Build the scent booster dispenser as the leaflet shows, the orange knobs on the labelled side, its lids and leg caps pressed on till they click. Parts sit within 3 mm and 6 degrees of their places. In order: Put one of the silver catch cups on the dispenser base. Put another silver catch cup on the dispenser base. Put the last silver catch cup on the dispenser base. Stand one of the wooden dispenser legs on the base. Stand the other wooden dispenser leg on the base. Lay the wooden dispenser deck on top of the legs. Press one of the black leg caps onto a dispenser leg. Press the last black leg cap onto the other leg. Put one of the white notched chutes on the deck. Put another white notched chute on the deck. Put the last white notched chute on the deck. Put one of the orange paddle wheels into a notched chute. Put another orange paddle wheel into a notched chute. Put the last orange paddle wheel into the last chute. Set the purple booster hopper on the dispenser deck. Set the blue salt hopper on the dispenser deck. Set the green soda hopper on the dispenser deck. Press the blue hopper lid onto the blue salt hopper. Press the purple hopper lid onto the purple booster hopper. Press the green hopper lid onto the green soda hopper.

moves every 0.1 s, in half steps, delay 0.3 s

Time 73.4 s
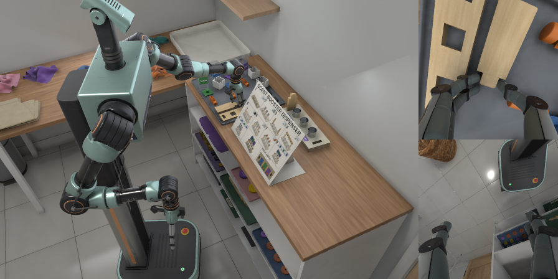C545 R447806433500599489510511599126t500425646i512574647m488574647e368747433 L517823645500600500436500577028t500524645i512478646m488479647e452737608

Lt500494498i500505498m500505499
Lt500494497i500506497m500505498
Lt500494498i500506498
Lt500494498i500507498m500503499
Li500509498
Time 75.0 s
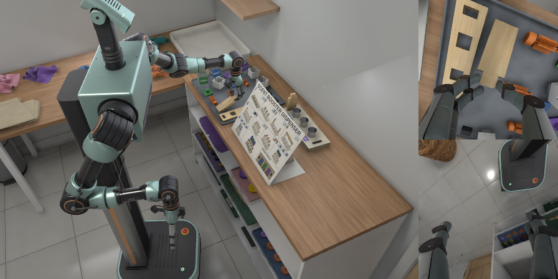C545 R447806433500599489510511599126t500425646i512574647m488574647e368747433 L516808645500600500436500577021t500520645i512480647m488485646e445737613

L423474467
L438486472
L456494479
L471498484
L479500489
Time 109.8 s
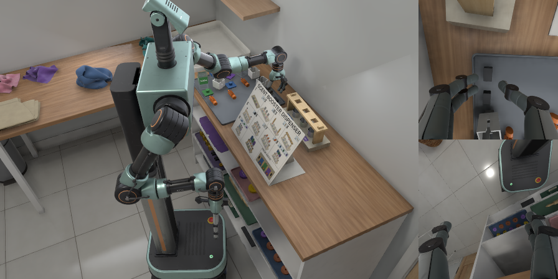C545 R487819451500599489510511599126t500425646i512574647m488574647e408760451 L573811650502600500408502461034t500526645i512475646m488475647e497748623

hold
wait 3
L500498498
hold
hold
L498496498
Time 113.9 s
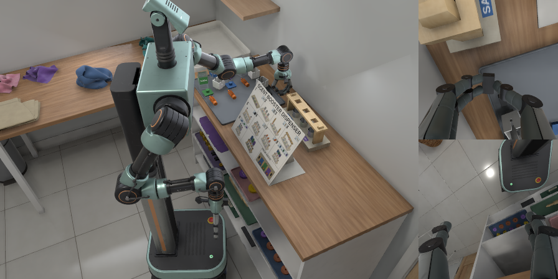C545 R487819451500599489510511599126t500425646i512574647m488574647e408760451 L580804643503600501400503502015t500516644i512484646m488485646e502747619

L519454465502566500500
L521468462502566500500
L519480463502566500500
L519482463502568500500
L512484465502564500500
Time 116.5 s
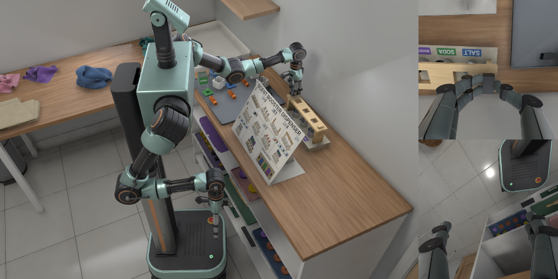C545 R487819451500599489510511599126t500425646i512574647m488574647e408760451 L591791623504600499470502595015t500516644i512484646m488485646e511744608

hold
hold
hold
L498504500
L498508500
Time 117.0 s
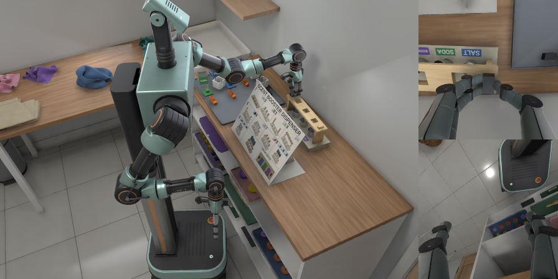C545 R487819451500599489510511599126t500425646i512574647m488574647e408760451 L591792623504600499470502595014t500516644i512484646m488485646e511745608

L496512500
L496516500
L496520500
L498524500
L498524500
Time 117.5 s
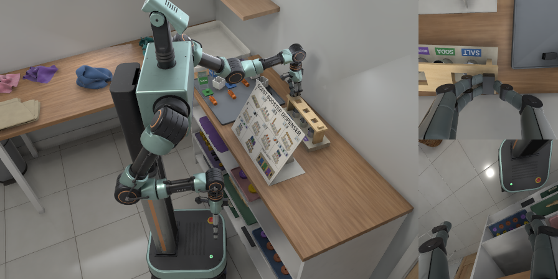C545 R487819451500599489510511599126t500425646i512574647m488574647e408760451 L591793623504600499470502595014t500516644i512484645m488485646e511745608

Lt500476488i500518493m500519492
hold
hold
L496510500500500500500
L498500500t500482492i500514495m500515495
L498498500t500494498i500505499m500505499
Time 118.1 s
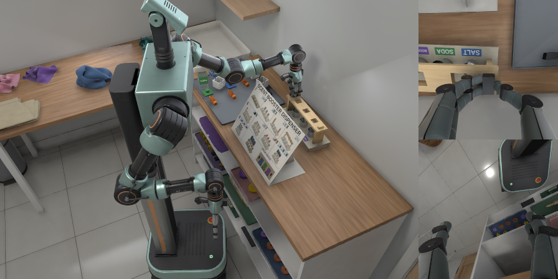C545 R487819450501599489510511599126t500425646i512574647m488574647e408760451 L591793623505600500470502595014t500516644i512485645m488485645e512744608

Lt500501500i500499500m500499500
L498498498t500502500i500498500m500498500
Lt500503500i500497500m500497500
hold
Li500498500
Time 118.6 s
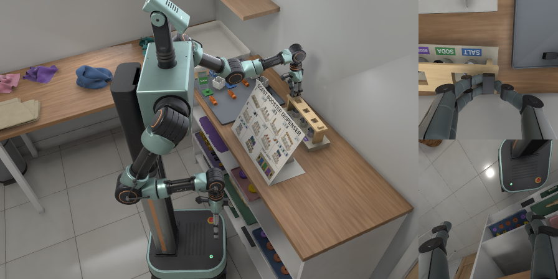C545 R487819451500599489510511599126t500425646i512574647m488574647e408760451 L591793623505600499470502595018t500518645i512483646m488484646e511745608

hold
L496494500m500498500
L494476500500498500500t500501500i500498500m500497500
L492462507500492500500t500502500
L487468521498474500500i500498501m500498500
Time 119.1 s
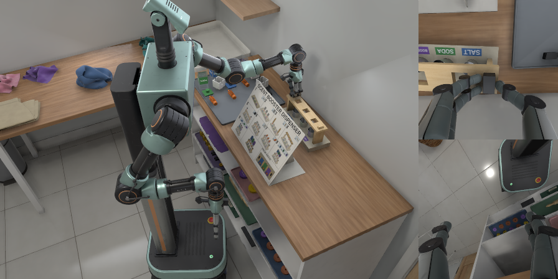C545 R487819451500599489510511599126t500425646i512574647m488574647e408760451 L591793623505600500470502595023t500521645i512480646m488481646e511745608

L481486537498458500500t500504501i500496501m500496500
L473496548498448502500t500504501
L472496552496442502500
L472496554496440502500
L470498552498440502500i500499500
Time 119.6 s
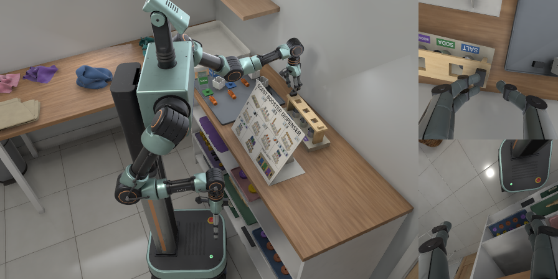C545 R487819451500599489510511599126t500425646i512574647m488574647e408760451 L588787629504600500450503586029t500524645i512477647m488477646e510744612

L470508550498440502500
L470518550498440502500
L470530550498440502500
L468540552500440500500
L466550553500440500500
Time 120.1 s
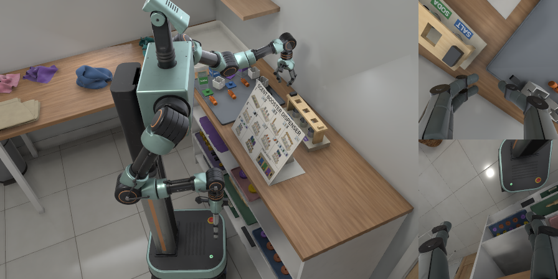C545 R487819451500599489510511599126t500425646i512574647m488574647e408760451 L581788643503600499412503547033t500526646i512475647m488475646e504743621

L464556553500440500500
L462552553500440500500
L462548553502442500500
L467542546502450498500
L474536534502462498500
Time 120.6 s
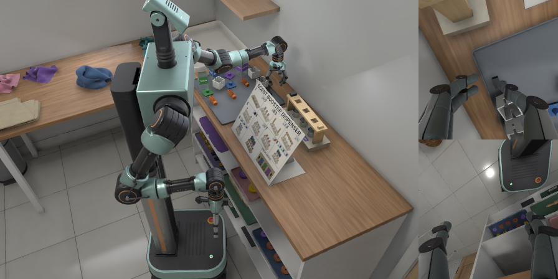C545 R487819451500599489510511599126t500425646i512574647m488574647e408760451 L571803658502600499401502488033t500526646i512475647m488475646e496744629

L483530519500478500500
L496522502500494500500
L500512496
hold
hold
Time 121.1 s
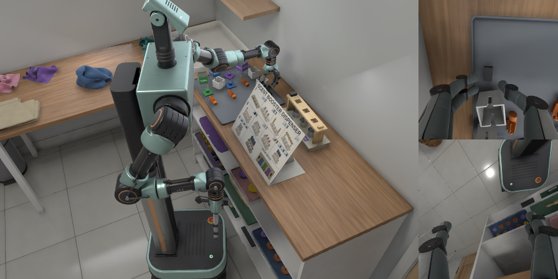C545 R487819451500599489510511599126t500425646i512574647m488574647e408760451 L566812666502600500408502460033t500526646i512475647m488475646e493744631

hold
hold
L500508498
L500518498
L500526498500498500500
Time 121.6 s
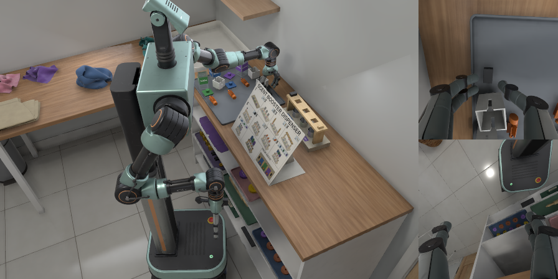C545 R487819451500599489510511599126t500425646i512574647m488574647e408760451 L566813666502600501408503460033t500526646i512475647m488475646e494744630

L500528498
L498526498
L498522498t500495500i500504500m500504500
L498514500i500505500m500505500
L500508498t500494500i500505500
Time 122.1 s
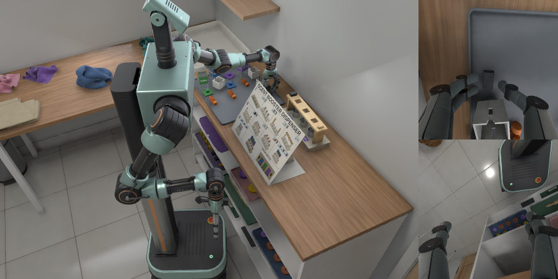C545 R487819451500599489510511599126t500425646i512574647m488574647e408760451 L566820666502600501409502459033t500526646i512475647m488475646e497744628

L498504498t500494500i500505500m500505500
Lt500494500i500505500m500505500
Lt500494500i500505500
Lt500499500i500505500m500505500
Lt500490496i500507497m500507498
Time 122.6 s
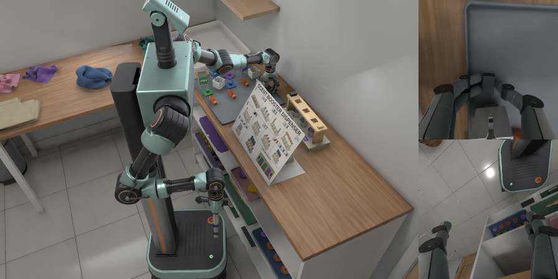C545 R487819451500599489510511599126t500425646i512574647m488574647e408760451 L566823666502600501409502459021t500519646i512481647m488481646e499743627

Lt500481491i500514494m500514495
L498494498t500472485i500520491m500519491
L500480498t500474486
L502462496500504500500m500520491
L515438479500520500500i500520491
L529420460498536498500t500475487
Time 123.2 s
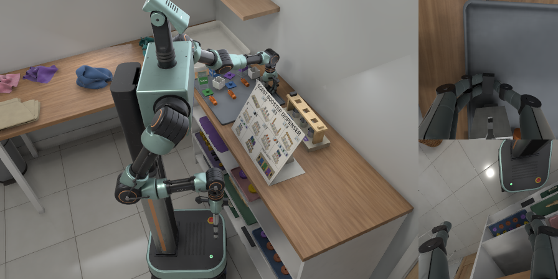C545 R487819451500599489510511599126t500425646i512574647m488574647e408760451 L566823666502600501409502459015t500516645i512484646m488484647e498744627

L546412443498544498500
L557410432498548498500
L559406426500548498500
L553406428500546496500
L544410437502542496500
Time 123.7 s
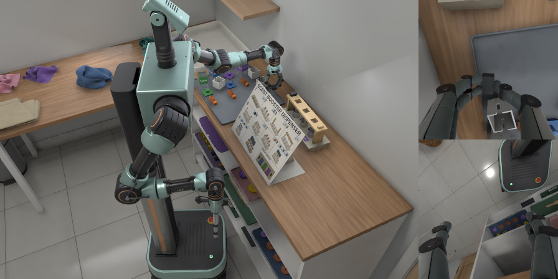C545 R487819451500599489510511599126t500425646i512574647m488574647e408760451 L572807659503600500402503480014t500515645i512484646m488484646e498744628

L536414443502538496500
L527430456502530496500
L518450469502520498500
L507472483
L500490494500502500500
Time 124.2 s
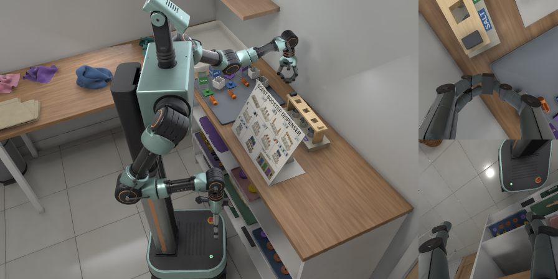C545 R487819451500599489510511599126t500425646i512574647m488574647e408760451 L586783642506600499402506521014t500515645i512484646m488484646e508740620

hold
hold
hold
L498498498 B500500499
B499499489
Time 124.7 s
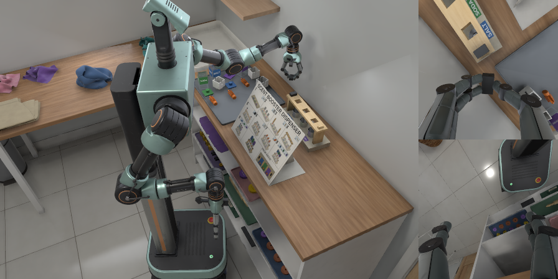C545 R487819451500599489510511599126t500425646i512574647m488574647e408760451 L589777638507600499405507530014t500515645i512484646m488484646e510739618

B498498472
B496497455
B495497446
B495497445
B496497452
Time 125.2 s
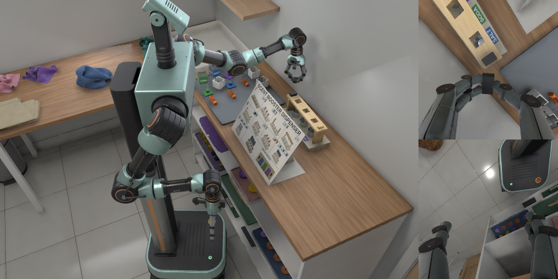C545 R481819447499599489517511598126t500425646i512574647m488574647e402760453 L596777626507600498407507537014t500515645i512484646m488484646e516739612

B498498468
hold
hold
hold
hold
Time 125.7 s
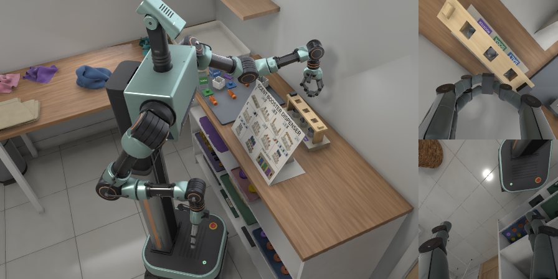C545 R468819440498599489531511595126t500425646i512574647m488574647e391760457 L607776600507600498413507549014t500515645i512484646m488484646e526739599

hold
hold
hold
hold
L502506485500510500500
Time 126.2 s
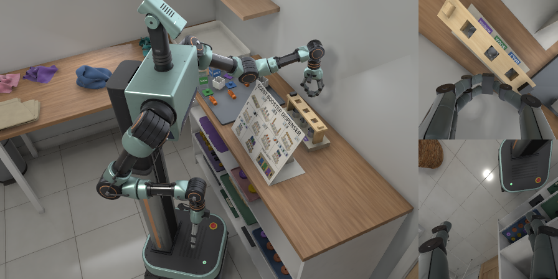C545 R469819440498599489531511595126t500425646i512574647m488574647e391760457 L607777601507600497413507549014t500515645i512484646m488484646e527739599

L506514465501520502500
L510520443503532503500
L511524424503544503500
L511526409503552503500
L509524402503554503500
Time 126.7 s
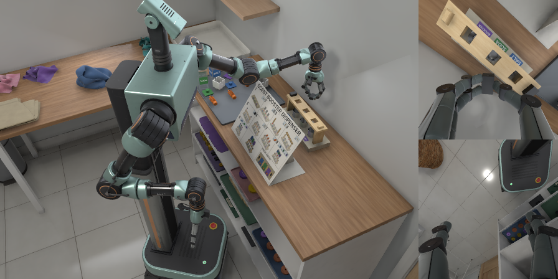C545 R469819440498599489531511595126t500425646i512574647m488574647e391760457 L609780595505600497420505560014t500515645i512484646m488484646e528739594

L507510394502554501500
L503500389502552501500
L502492406502538499500
L499492434501524498500t500476488i500521491m500521490
L498502465
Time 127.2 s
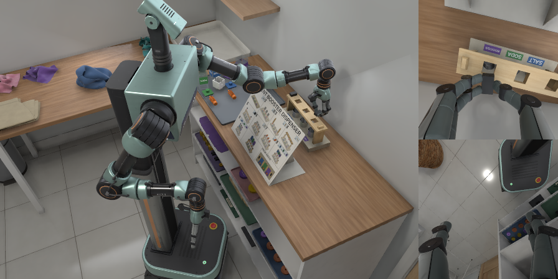C545 R469819440498599489531511595126t500425646i512574647m488574647e391760457 L612785571501600498454502589014t500515645i512484646m488484646e532738579

L497514490
L497514503500500500500
hold
hold
hold
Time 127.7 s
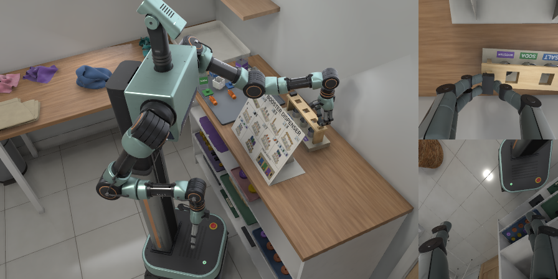C545 R469819440498599489531511595126t500425646i512574647m488574647e391760457 L612786559502600499468501595014t500515645i512484646m488484646e532737570

L498500501
L499504502498500499500
L499508502
L496508501498500499500
L496508501
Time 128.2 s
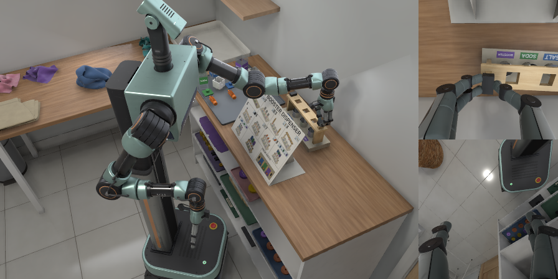C545 R469819440498599489531511595126t500425646i512574647m488574647e391760457 L612787559502600499468501595014t500515645i512484646m488484646e532737570

L496508501
L498508501
L498510501
L498508501
L498508501
